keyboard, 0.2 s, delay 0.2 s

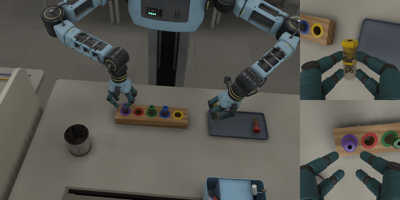R -106 930 797, 3 100 -2, 99 -4 -16, 36, tips 18 -27 130, 19 25 130, -19 18 129, -19 -18 129. L 260 933 745, -30 94 13, 95 29 12, 17, tips 19 16 130, 19 -17 131, -19 -17 131, -19 16 130. Base. Camera 1052, 0 75 66, 100 0 0

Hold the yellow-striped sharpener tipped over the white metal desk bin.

R> a19 r14 s8 k2 e5 l3 L> a46 r4 s6 k1 q3 j5 x15
